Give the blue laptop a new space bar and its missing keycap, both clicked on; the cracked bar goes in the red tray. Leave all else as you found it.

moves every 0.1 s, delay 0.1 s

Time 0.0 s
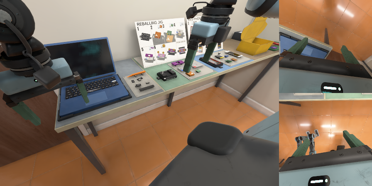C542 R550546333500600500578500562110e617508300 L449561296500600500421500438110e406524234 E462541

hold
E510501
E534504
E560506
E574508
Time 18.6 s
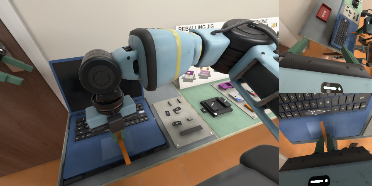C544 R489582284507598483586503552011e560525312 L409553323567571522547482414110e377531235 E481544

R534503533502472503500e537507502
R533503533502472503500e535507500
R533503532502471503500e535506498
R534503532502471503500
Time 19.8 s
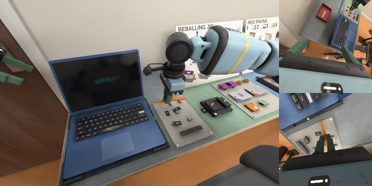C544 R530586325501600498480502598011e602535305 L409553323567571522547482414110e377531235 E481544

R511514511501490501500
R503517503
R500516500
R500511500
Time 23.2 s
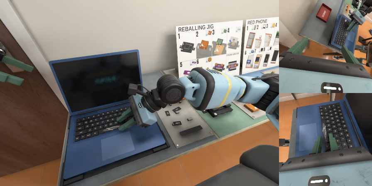C544 R482590298425564482469489594024e600557305 L409553323567571522547482414110e377531235 E481544

R500503500500500500476
hold
hold
hold
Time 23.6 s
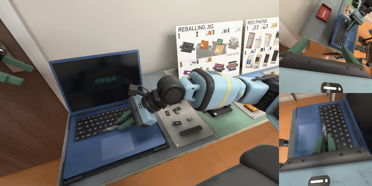C544 R482590298425563482469489594014e600557305 L409553323567571522547482414110e377531235 E481544

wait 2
R501493500
R504482502
R513472509500500497500
R524471516501500495500
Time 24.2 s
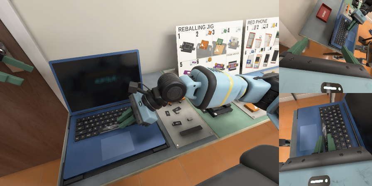C544 R484585299425564482469490594014e602553304 L409553323567571522547482414110e377531235 E481544

R533476523502501494500e521480491
R539482527502501493500e524482488
R542488530502502492500e523487487
R543494531502502492500e520491487
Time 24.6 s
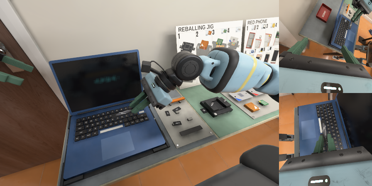C544 R496576308431571485469490594014e609547301 L409553323567571522547482414110e377531235 E481544

R542499532503502491500
R541501534503502491500
R539503536503501491500
R535504538503501491500
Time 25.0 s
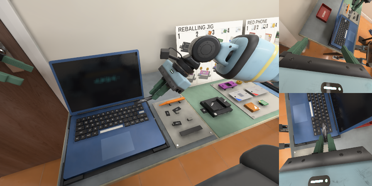C544 R517575324441580490470490595014e617544295 L409553323567571522547482414110e377531235 E481544

R528505540503503492500
R518506542503504493500e491495507
R499507541503503495500
R480509537503502497500
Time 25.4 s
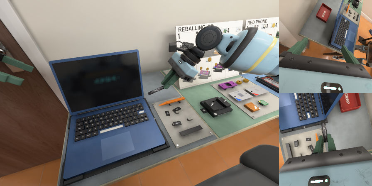C544 R527577341449586495473489596014e613543299 L409553323567571522547482414110e377531235 E481544

R465510529501501499500
R457509523500499502500
R454507518499497505500
R454507516498495506500e458505516
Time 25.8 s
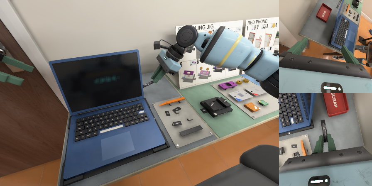C544 R512581353449586495472489595014e596545308 L409553323567571522547482414110e377531235 E481544

R454508516497493508500e455505514
R455508515496492509500e450510512
R455508511496491510500e449513508
R456507507496491510500e449509504
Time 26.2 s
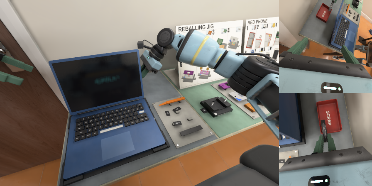C544 R493584360440579484462491592014e575549313 L409553323567571522547482414110e377531235 E481544

R464504502497494507500e459506501
R474502498499496505500e473504500
R487501498
hold
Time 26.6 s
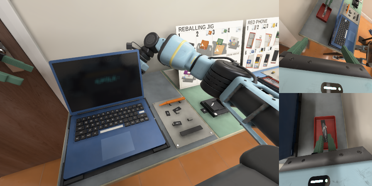C544 R479585361435571475455490589014e562551313 L409553323567571522547482414110e377531235 E481544

hold
R500500500
R499501500
R501509500
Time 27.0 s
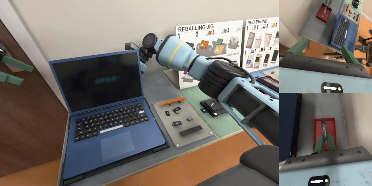C544 R479585361434571476455489589014e562551313 L409553323567571522547482414110e377531235 E481544

R503516500
R503517500
R501514500
R500508499
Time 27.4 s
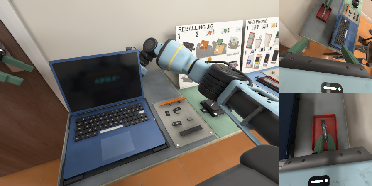C544 R479591361434571476456489589014e562554313 L409553323567571522547482414110e377531235 E481544

R499502500500500500510
R500500500500500500508
hold
hold
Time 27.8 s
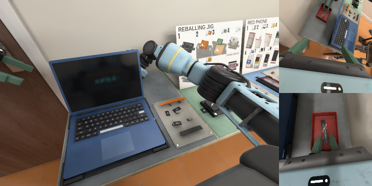C544 R479593361434571475455490589022e562555313 L409553323567571522547482414110e377531235 E481544

hold
hold
R500489500
R503479500500500499511
R518478496501501496500
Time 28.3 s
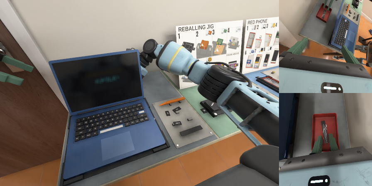C544 R480588361435572476455490589029e563552313 L409553323567571522547482414110e377531235 E481544

R536485491502502493500e542488500
R548493487503503490500e552488497
R551499483503503488500e551490493
R550502477503503488500e551491489
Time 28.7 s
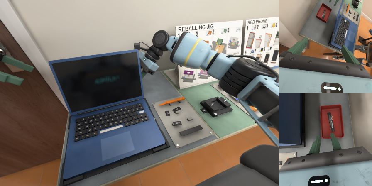C544 R495584356443580481457491590033e577549313 L409553323567571522547482414110e377531235 E481544

R546502470503503488500
R541502463503502487500
R535501458503502487500
R532502456502502488500
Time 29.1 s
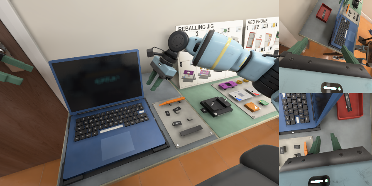C544 R516585340460591488460494592033e602544305 L409553323567571522547482414110e377531235 E481544

R532502455502503488500e530490483
R532501454502503488500e527489483
R531500454502502488500
R531501454502502487500
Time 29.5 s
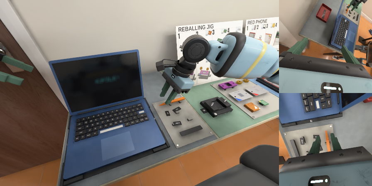C544 R530585320476597494464497593033e615541297 L409553323567571522547482414110e377531235 E481544

R531501455502503488500
R530501456502503488500
R528500458502502489500e512494488
R523500467502502491500e510494490
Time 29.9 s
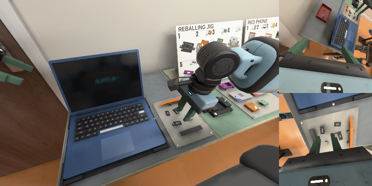C544 R543586301493600499467499594033e622539291 L409553323567571522547482414110e377531235 E481544

R516500477501501493500
R508500488
hold
hold
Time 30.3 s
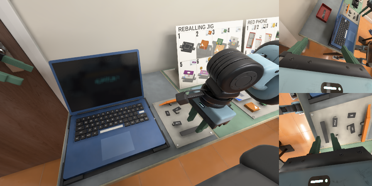C544 R547586295499600500468500595033e624538289 L409553323567571522547482414110e377531235 E481544

R500500500
R500501500500500500490
R501507500
R501514499
R501516499
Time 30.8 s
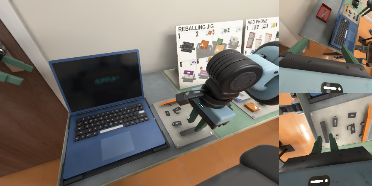C544 R548588295500600500468500595023e624539289 L409553323567571522547482414110e377531235 E481544

R500514500
R500512500
R500509500
R500505500500500499500
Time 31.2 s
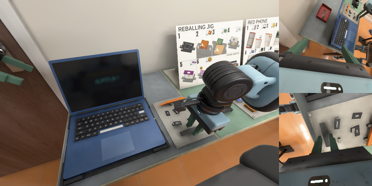C544 R548594295499600500468500595023e625542289 L409553323567571522547482414110e377531235 E481544

R500502500
hold
hold
R500500500500501500477
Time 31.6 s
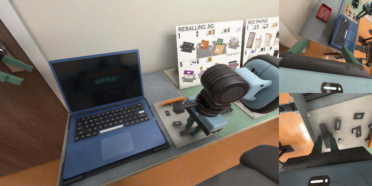C544 R548595295500600500468500595023e624542289 L409553323567571522547482414110e377531235 E481544

hold
hold
hold
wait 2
R500488500
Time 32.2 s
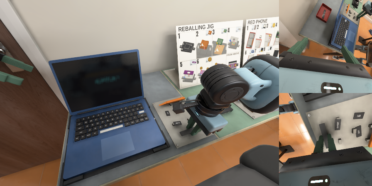C544 R548595295500600500469500595015e624542289 L409553323567571522547482414110e377531235 E481544

R498477500
R484474501
R469477501e470485526
R456487501e455487533
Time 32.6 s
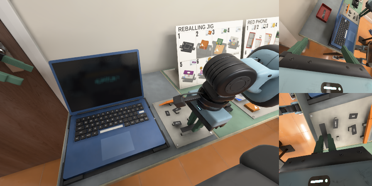C544 R543586295500600500469500595015e617537295 L409553323567571522547482414110e377531235 E481544

R448497500e448493534
R445502500e444495530
R445503501e444497525
R445503501e443497519 Le499501500
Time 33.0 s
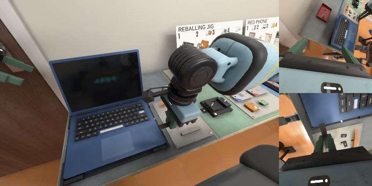C544 R521585296501600500469501595015e593535309 L409554323567571522547482414110e377532236 E481544

R445503501
R445501501
R446504500
R447503501
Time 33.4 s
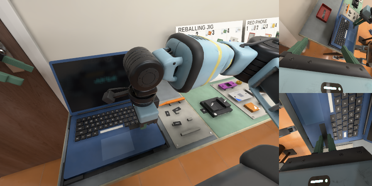C544 R497585296501600499469501595015e568535313 L409553323567571522547482414110e377531235 E481544

R450503502e452498498
R460502501501499501500
R472501501
R486500501
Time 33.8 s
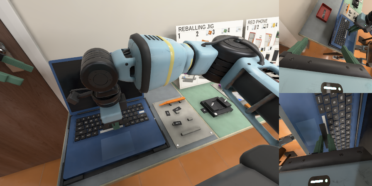C544 R477586295501600500468501595015e551534312 L409553323567571522547482414110e377531235 E481544

hold
hold
R501501501
hold
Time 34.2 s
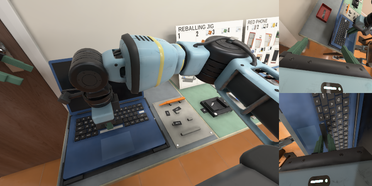C544 R475586296500600500468500595015e550534312 L409553323567571522547482414110e377531235 E481544

hold
R501507500
R501514500
R501515500
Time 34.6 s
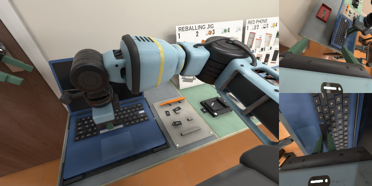C544 R475588296500600500468500595015e550536312 L409553323567571522547482414110e377531235 E481544

R500511500
R500506499
R500502499500500500510
R500501500500500500508
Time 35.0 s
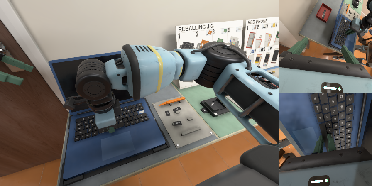C544 R475592296500600500468500595015e551537312 L409553323567571522547482414110e377531235 E481544

hold
hold
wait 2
R500498500
R500496500
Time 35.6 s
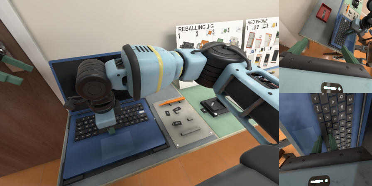C544 R475592296500600500468500595023e551537312 L409553323567571522547482414110e377531235 E481544

R500494500
R500494500
hold
hold
